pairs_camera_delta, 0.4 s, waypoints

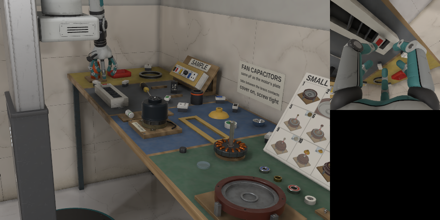R -306 -188 1875, 2 83 55, -17 -54 82, 66, tips 0 -42 146, 40 -12 147, 23 33 146, -25 33 146, -40 -13 146. Base. Camera 544, 2 -95 -32

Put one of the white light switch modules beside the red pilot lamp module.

position x=-23 y=-21 z=+46 rotation rx=+5.5 ry=+17.3 rz=+13.1 grip=-1 thumb thumb_x=+0 thumb_y=+0 thumb_z=+0 index index_x=+0 index_y=+0 index_z=+0 middle middle_x=+0 middle_y=+0 middle_z=+0 ring ring_x=+0 ring_y=+0 ring_z=+0 little little_x=+0 little_y=+0 little_z=+0
